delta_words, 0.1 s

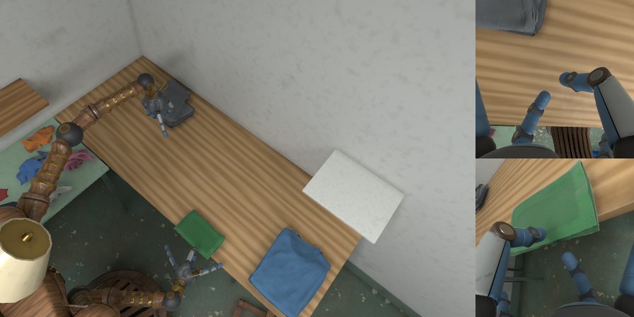R -125 1690 390, 26 48 84, -14 88 -46, 44, tips 0 -32 179, 146 0 158, 0 32 179, -145 0 158. L -332 1469 1088, 14 99 4, 96 -14 24, 28, tips 0 24 179, 146 0 157, 0 -23 178, -146 0 158. Base. Camera 2520, 5 87 49, 100 -6 0

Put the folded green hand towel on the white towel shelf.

R left 1 down 9 away 1 tipaway 1 cw 1t500500500i500500500m500500500r500500500 L right 0 open 1t500501500i500500500m500500500r500500500 B500500500
